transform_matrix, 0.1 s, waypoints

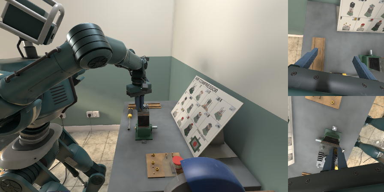R 440 36 176, 0 0 -100, -88 -48 0, 9. L 491 308 212, 49 -9 -87, -18 -98 0, 98. Base. Camera 432 -598 497, 4 92 -38, 100 -5 -1
right matrix: 0.477 -0.879 -0.004 0.440 -0.879 -0.477 0.005 0.036 -0.006 0.001 -1.000 0.176; gripper: 0.009
left matrix: 0.851 -0.179 0.494 0.491 -0.156 -0.984 -0.086 0.308 0.501 -0.004 -0.865 0.212; gripper: 0.098
base: 0.000 0.000 0.000

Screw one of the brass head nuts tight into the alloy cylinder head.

right matrix: 0.290 -0.957 -0.002 0.440 -0.957 -0.290 0.002 0.036 -0.002 0.001 -1.000 0.177; gripper: 0.007
left matrix: 0.851 -0.179 0.494 0.490 -0.156 -0.984 -0.087 0.308 0.501 -0.004 -0.865 0.213
